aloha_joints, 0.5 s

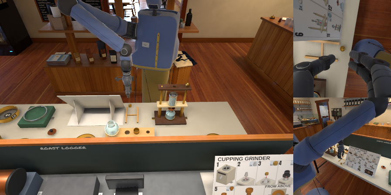R joints 124 25 -128 133 -54 9 -9, 548 -98 951, 0 0 -100, -95 -32 0, 35, tips 0 -29 177, 15 28 178, -15 28 179. Torso joints 671. Base. Camera 1481 268 1763, -74 -17 -65, -23 97 1
[2.172, 0.442, -2.239, 2.320, -0.944, 0.152, -0.154, 0.23, 0.000, -0.029, 0.177, 0.015, 0.028, 0.178, -0.015, 0.028, 0.179, 0.671, 0.000, 0.000, 0.000]

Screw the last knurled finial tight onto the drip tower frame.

[2.033, 0.441, -2.241, 2.297, -0.960, 0.026, -0.461, 0.23, 0.000, -0.029, 0.177, 0.015, 0.028, 0.178, -0.015, 0.028, 0.179, 0.672, 0.000, 0.000, 0.000]
